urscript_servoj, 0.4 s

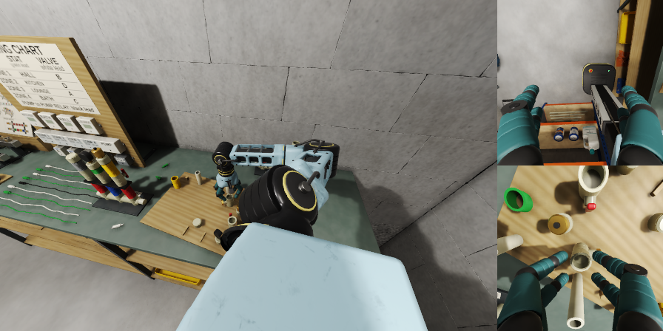R joints 123 122 -137 117 -114 82 150, 273 -487 83, 0 0 -100, 84 55 0, 33, tips 18 -25 131, 19 25 131, -19 25 131, -19 -25 131. L joints 133 77 -95 134 -57 109 -28, 291 260 396, 0 0 -100, 0 -100 0, 112, tips 19 66 131, 19 -66 131, -19 -66 131, -19 66 131. Torso joints 777. Base. Head -74 43. Camera 74 -81 663, 20 -71 -68, -96 -27 0
servoj([2.1518, 2.1358, -2.3970, 2.0359, -1.9814, 1.4368, 2.6186]) # right
rq_move(179) # right
set_thumb([0.018, -0.025, 0.131]) # right
set_index([0.019, 0.025, 0.131]) # right
set_middle([-0.019, 0.025, 0.131]) # right
set_ring([-0.019, -0.025, 0.131]) # right
servoj([2.3179, 1.3515, -1.6625, 2.3368, -0.9900, 1.9025, -0.4919]) # left
rq_move(0) # left
set_thumb([0.019, 0.066, 0.131]) # left
set_index([0.019, -0.066, 0.131]) # left
set_middle([-0.019, -0.066, 0.131]) # left
set_ring([-0.019, 0.066, 0.131]) # left
set_torso([0.777])
set_base([0.000, 0.000, 0.0000])
set_head([-1.2999, 0.7466])

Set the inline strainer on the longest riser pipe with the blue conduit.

servoj([2.1684, 2.1325, -2.4769, 2.0043, -2.0185, 1.3672, 2.6311]) # right
rq_move(202) # right
set_thumb([0.018, -0.021, 0.131]) # right
set_index([0.019, 0.020, 0.131]) # right
set_middle([-0.019, 0.020, 0.131]) # right
set_ring([-0.019, -0.022, 0.131]) # right
servoj([2.3175, 1.3524, -1.6629, 2.3377, -0.9908, 1.9021, -0.4922]) # left
set_head([-1.2969, 0.7470])
